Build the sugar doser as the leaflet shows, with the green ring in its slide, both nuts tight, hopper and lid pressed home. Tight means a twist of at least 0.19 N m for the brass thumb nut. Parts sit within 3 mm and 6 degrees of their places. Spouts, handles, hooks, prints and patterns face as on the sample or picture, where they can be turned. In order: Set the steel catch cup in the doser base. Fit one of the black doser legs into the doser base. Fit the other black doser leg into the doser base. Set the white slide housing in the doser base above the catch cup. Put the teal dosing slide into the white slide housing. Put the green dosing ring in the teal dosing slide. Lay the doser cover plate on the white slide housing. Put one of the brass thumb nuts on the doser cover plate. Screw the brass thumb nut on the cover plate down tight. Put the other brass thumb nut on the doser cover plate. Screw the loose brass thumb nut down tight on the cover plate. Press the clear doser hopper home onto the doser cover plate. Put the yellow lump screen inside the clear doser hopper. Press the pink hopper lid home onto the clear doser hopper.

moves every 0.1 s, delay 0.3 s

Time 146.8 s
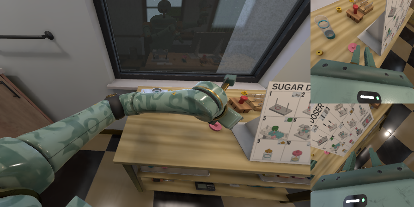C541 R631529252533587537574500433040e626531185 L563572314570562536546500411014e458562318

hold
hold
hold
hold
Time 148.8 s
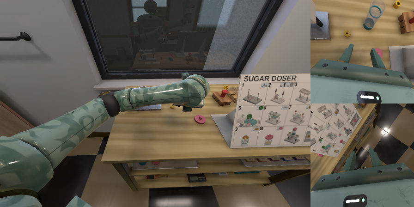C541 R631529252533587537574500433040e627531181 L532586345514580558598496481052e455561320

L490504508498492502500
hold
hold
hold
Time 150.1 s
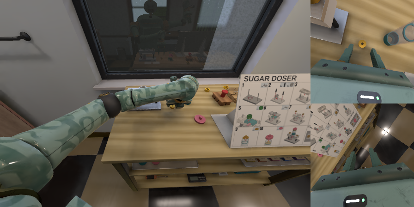C541 R631529252533587537574500433040e627531181 L522599358495585553600500509052e454563319

L499506504
hold
hold
L500498500500501500500
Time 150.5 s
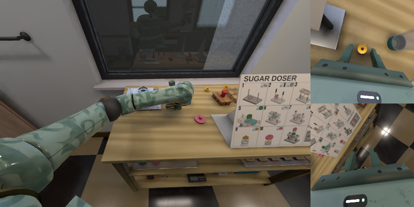C541 R631529252533587537574500433040e627531181 L522606362495585553600500509052e454566318

L500497500
L500497499
hold
hold
L499499500
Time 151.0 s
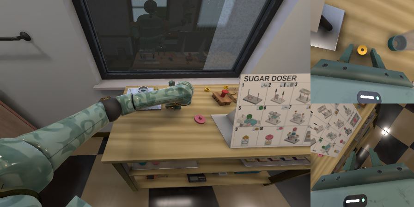C541 R631529252533587537574500433040e627531181 L522606363496585553600500508052e454566318

L499499500500500500460
L500499500500500500460
L500499500500500500469
hold
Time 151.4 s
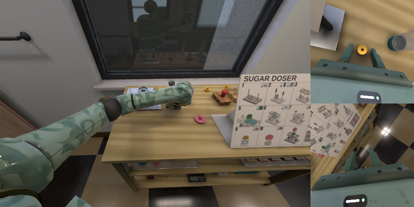C541 R631529252533587537574500433040e627531181 L522606363496585553600500508046e454566318

hold
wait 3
R491504507501497499474 L500488499
R482509515501495499500 L499476499
R473513523502492499500 L497465499
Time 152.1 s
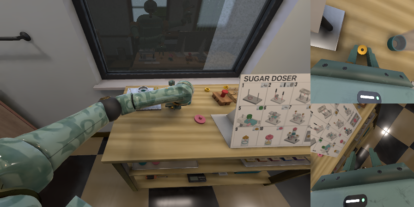C541 R631529252533587537574500433040e627531181 L522606363496585553600500508027e454566318

R466516530503490499500 L496458500
R461517533504488500500 L495451500499501500500
R458518535504488500500 L492447500
R458518535504488500500 L484449500
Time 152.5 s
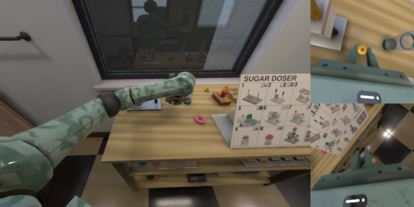C541 R622533260531585542580500440014e628530183 L522594363496585553600500508027e454562320

R458519535504487500500 L475454500500501500500
R458519535504488500500e501496529 L462467501
R457518535505488500500e501494533 L452479501
R458517535505488500500e498499538 L447490502500500500500
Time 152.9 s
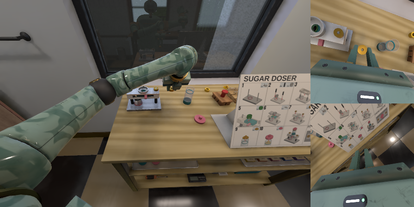C541 R604542275523583551589502455014e629528193 L516572363497585553600500507027e451550323

R458518534504487500500e498503540 L445497502500501501500
R458519535504487500500 L444501502500501501500
R458518535505488500500 L445502502
R458518535505488500500 L446506502
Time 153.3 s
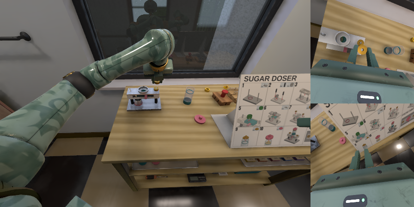C541 R586550290514580559596504473014e629526208 L496564363498585553600499505027e434544324

R458519535504488500500 L451510502500500500500
R458519534504488500500 L464516501
R458519534505488500500 L478519500500501501500e481517487
R459518534505488500500 L490513500
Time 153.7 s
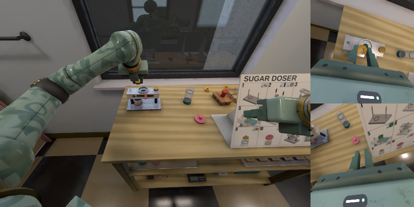C541 R568558306502576565600504491014e626529227 L473566364498585553600499505027e412547319

R459518535505488500500
R458519535505488500500
R458519534504488500500
R459518534504488500500
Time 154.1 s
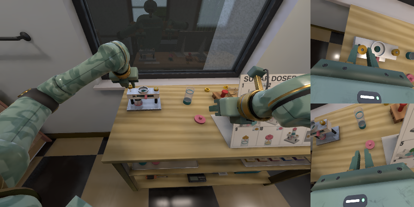C541 R550567321491572569599504510014e618537245 L464572365498585553600500503027e402554314

R459518534505488500500
R459519534505488501500
R460520533505488501500
R461522531505488501500
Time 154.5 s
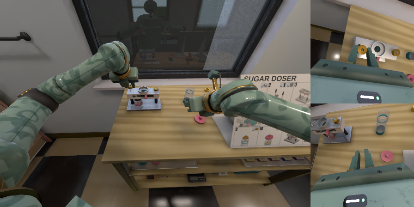C541 R531575336478569569596502528014e606546259 L464572365498585553600500504027e402554314

R464524529504489501500
R472523523504491501500
R481519516503493501500
R490511508
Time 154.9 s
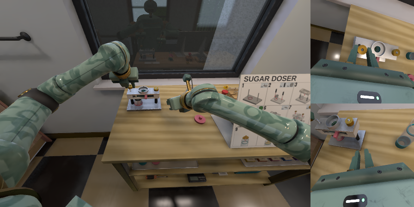C541 R514585350465564568589501546014e592554268 L464572365498585553600500504027e402553314

R497503503501499500500
hold
hold
R496501497
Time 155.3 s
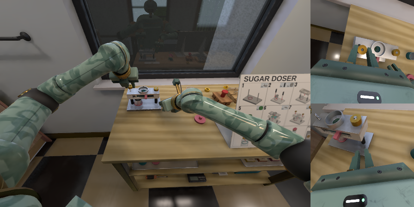C541 R506592356458562566585500553014e583559271 L464572365498585553600500504027e402553314

R492502495
R494502496
hold
hold
R500499499
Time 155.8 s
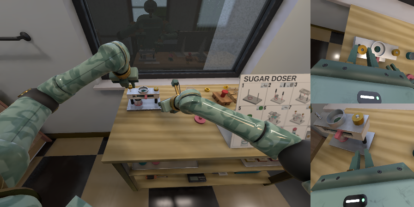C541 R504592355458562566585500553014e583560271 L464572365498585553600500504027e402554314

R500500500 L499500500
R498505503 L496500505501499500500
R496510507 L494501509502499500500
R495512509 L494504508502500501500
R496512510500499500500 L496506505
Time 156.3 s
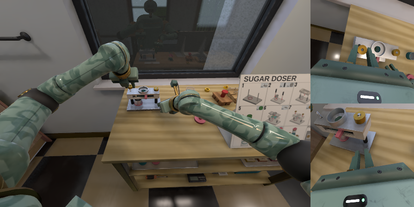C541 R504593355458562566585500553014e582560271 L464573365498585553600500504027e402554314

R496512509 L498507502501500500500
R497511508 L499508500
R497506504 L500506499
hold
